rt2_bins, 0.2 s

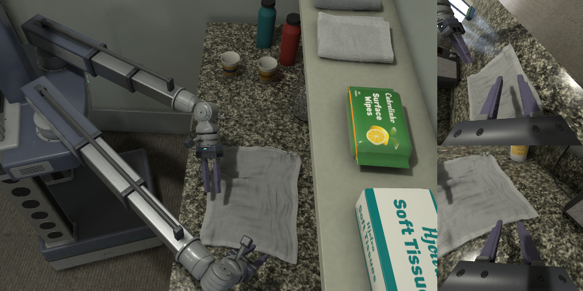R 569 -750 69, 60 41 -69, 57 -82 0, 33. L 493 -519 76, -12 -74 -66, -65 56 -51, 32. Camera 364 -1160 1174, 14 58 -80, 97 -25 -1

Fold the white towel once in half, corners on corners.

0 119 134 128 128 128 113 150 135 143 128 126 101 120 154
